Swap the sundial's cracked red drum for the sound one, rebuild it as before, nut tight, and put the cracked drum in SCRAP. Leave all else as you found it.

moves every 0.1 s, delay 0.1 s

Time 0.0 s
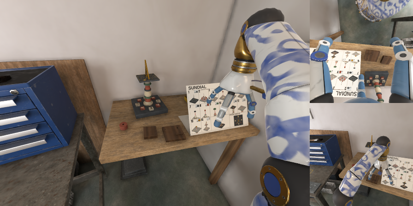C533 R562561331499600501403499523142t500418647i571541647m429541647e545539262

hold
R500498500
R500495500e500495500
R500491500e500490499
R500486500e500485499
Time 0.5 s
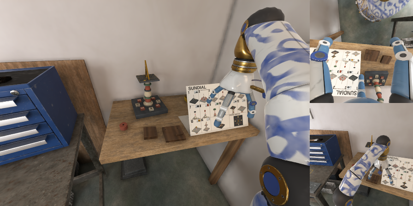C533 R562561331499600500403499523142t500418647i571541647m429541647e545539262

R500481500e500481500
R500477500e500479501
R500474500e500479503
R500475500e500479503
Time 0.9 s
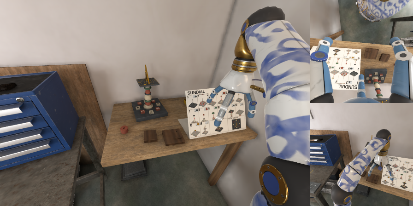C533 R562559331500600501403499523142t500418647i571541647m429541647e545539263

R500477500e500480502
R501480500e500480500
R501480500e500479499
R500479500e500478499
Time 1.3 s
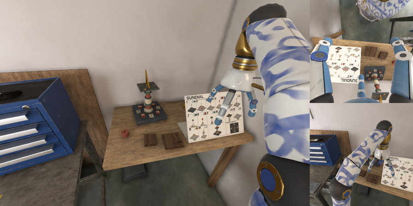C533 R562559331499600501403499523142t500418647i571541647m429541647e545539263

R500478500e500478500
R500478500e500479500
R500479500e500479500
R500479500e500479500
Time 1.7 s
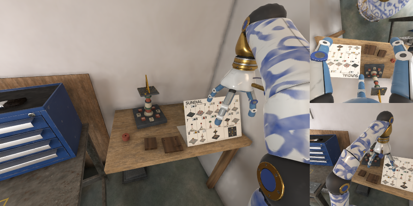C533 R562559331499600501403499523142t500418647i571541647m429541647e545539263

R500480500e500479499
R500479500e500479500
R500479500e500479499
R500479500e500479499
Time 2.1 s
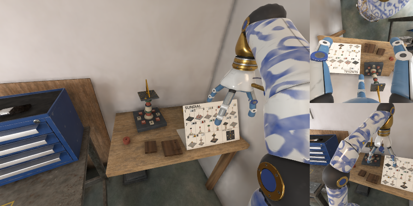C533 R562559331499600501403499523142t500418647i571541647m429541647e545539263

R500480500e500479500
R500480500e500479500
R500478500e500479500
R500478500e500479500
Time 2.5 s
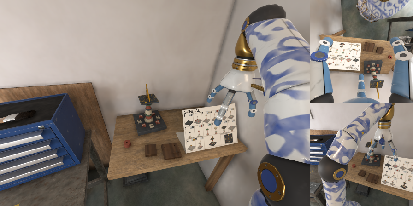C533 R562559331499600501403499523142t500418647i571541647m429541647e545539263

R500478500e500479500
R500479500e500479500
R500480500e500479500
R500482500e500479498
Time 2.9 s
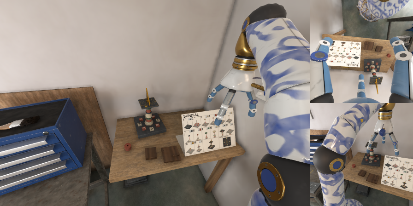C533 R562559331499600500403499523142t500418647i571541647m429541647e545539263

R500485500e499478496
R500489500e499484496
R500494500e500492498
hold
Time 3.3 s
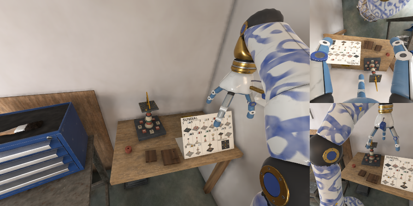C533 R562561331499600501403499523142t500418647i571541647m429541647e545539262

hold
hold
hold
B502501503
B508503510
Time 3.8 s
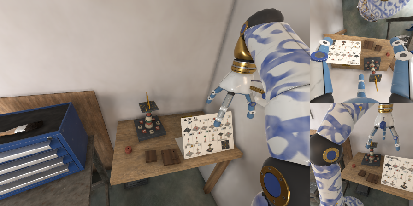C533 R562561331499600501403499523142t500418647i571541647m429541647e545539262

B516506519
B523509529
R500500501 B530511538
B535513545
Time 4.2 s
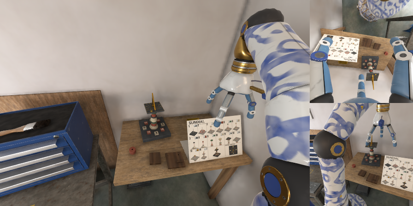C532 R562561331499600501403499523142t500418647i571541647m429541647e545539262

B539515549
B542517553
B543518554
B542518554
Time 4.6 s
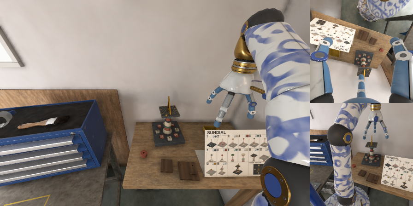C533 R562561330499600500403499523142t500418647i571541647m429541647e545539262

B540516552
B537514548
B532512541
B527511534
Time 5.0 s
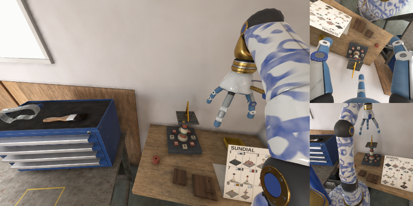C533 R562561330500600500403499523142t500418647i571541647m429541647e545539262

B520508525
B512504515
hold
hold
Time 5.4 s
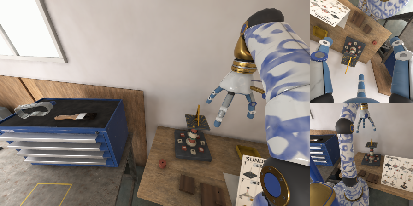C533 R562561330500600500403500523142t500418647i571541647m429541647e545539262

hold
hold
hold
hold
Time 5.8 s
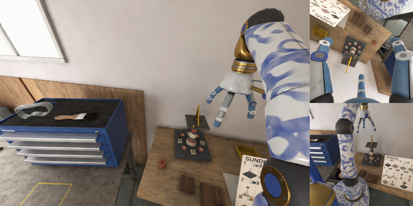C533 R562561330499600501403499523142t500418647i571541647m429541647e545539262

R500500501
R501500508t500506500i495497500m505497500
R502501516501500500500t500512500i490494500m510494500
R502505522502499499500i490494500m510494500
R503509526502499499500t500509499i491495499m509495499
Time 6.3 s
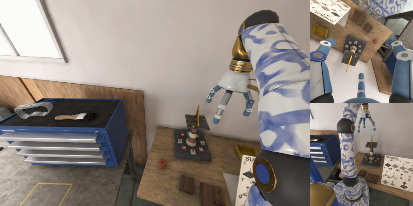C533 R563562336500600502402500522127t500428647i562536647m438536647e545540267

R503511527502499500500t500506500i491495500m509495500
R503512528503499500500t500505500i490495500m510495500
R503512527504499499500t500506500i490494500m510494500
R503512527504499499500t500507500i490494500m510494500
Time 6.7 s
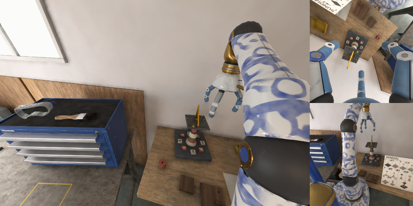C533 R564567348501600505402499521106t500436647i551530647m449530647e546542275

R503512527504498499500t500508500i490494500m510494500
R503513527504498499500t500508500i490494500m510494500
R503513526504498499500t500508500i490494500m510494500
R503513526504499499500t500508500i490494500m510494500
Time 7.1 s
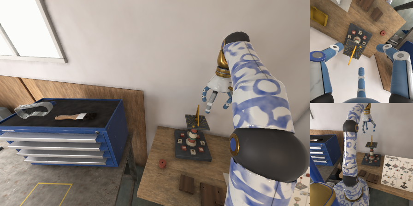C533 R566573360502599510402500518081t500445647i540523647m460523647e547545282

R503513526504499499500t500509500i489494500m511494500
R503513525504498499500t500509500i495497500m505497500
R503514526504498499500t500512500i495497500m505497500
R503514526504499499500t500512500
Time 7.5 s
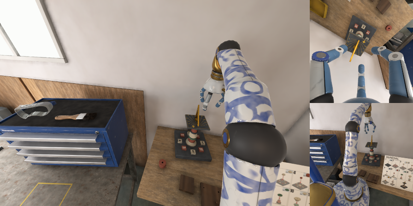C533 R567578371502599516401500516061t500457647i531518647m469518647e548548289

R503514526504499500500t500503499i494497498m506497498
R503514525504498500500t500514496i479488492m521488492
R503515525504498499500t500504500i499500500m501500500
R502515526504499499500t500510498i492495497m508495497
